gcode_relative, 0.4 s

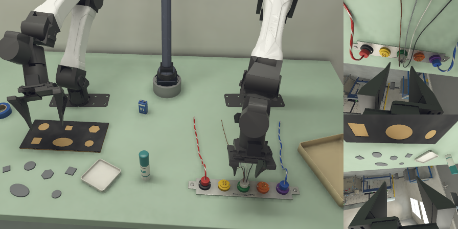R 294 -316 113, 73 18 -66, -25 97 -1, 75. L 410 202 58, 43 -3 -90, 12 99 2, 50. Camera 898 21 699, -74 0 -67, 0 100 0

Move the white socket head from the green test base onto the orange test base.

T2 G91 G1 X0.7 Y-0.3 Z-3.6 A0.0 B0.1 C0.1 S49.7
